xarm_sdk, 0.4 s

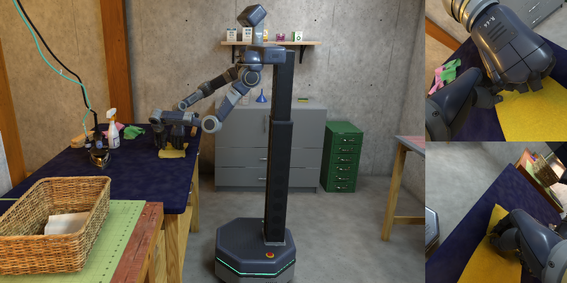R 447 60 876, 0 0 -100, -3 100 0, 0, tips 14 36 125, 21 52 126, 4 49 126, -13 48 122, -28 49 109. L 545 57 877, 0 1 -100, -2 100 1, 1, tips 16 -36 126, 22 -51 126, 4 -53 126, -13 -47 121, -28 -49 109. Base. Camera 202 1839 1511, 3 -95 -32, -100 -4 0
right.set_servo_cartesian([446.8, 60.2, 876.3, -179.8, 0.0, -178.5])
right.set_gripper_position(0)
right.move_thumb(14.2, 36.0, 125.3)
right.move_index(20.7, 52.0, 125.6)
right.move_middle(3.6, 49.3, 126.1)
right.move_ring(-12.7, 47.8, 122.2)
right.move_little(-27.9, 48.9, 109.2)
left.set_servo_cartesian([545.3, 57.3, 877.0, 179.4, 0.2, -178.7])
left.set_gripper_position(5)
left.move_thumb(15.9, -36.4, 125.7)
left.move_index(22.1, -51.4, 126.0)
left.move_middle(4.5, -52.6, 126.5)
left.move_ring(-12.7, -46.8, 121.4)
left.move_little(-27.5, -48.8, 109.4)
base.move(0.0, 0.0, 0.0)

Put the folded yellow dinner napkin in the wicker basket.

right.set_servo_cartesian([446.7, 59.7, 882.9, -179.6, -0.2, -178.5])
right.move_thumb(16.5, 54.4, 119.0)
right.move_index(20.0, 43.9, 122.4)
right.move_middle(4.3, 43.7, 123.5)
right.move_ring(-12.6, 48.0, 122.0)
right.move_little(-27.9, 49.6, 109.1)
left.set_servo_cartesian([544.8, 58.2, 883.6, 179.3, 0.0, -178.8])
left.set_gripper_position(0)
left.move_thumb(16.5, -56.9, 118.9)
left.move_index(20.3, -40.2, 121.8)
left.move_middle(4.3, -47.4, 123.8)
left.move_little(-27.6, -48.7, 109.4)
base.move(0.1, -0.1, 0.0)
